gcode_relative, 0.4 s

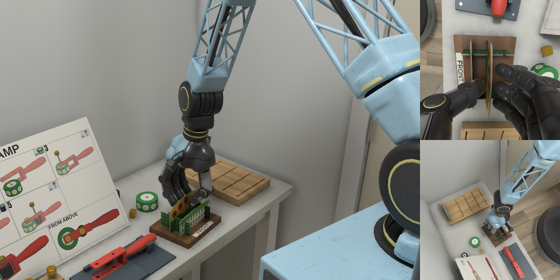R 700 -1 93, 12 4 -99, 93 33 13, 12, tips 0 -19 176, 30 16 178, 0 16 178, -30 16 178. Camera -268 657 812, 72 -54 -43, -59 -81 3

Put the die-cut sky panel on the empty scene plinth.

G91 G1 X6.2 Y-5.1 Z36.0 A0.0 B0.0 C0.0 S12.1
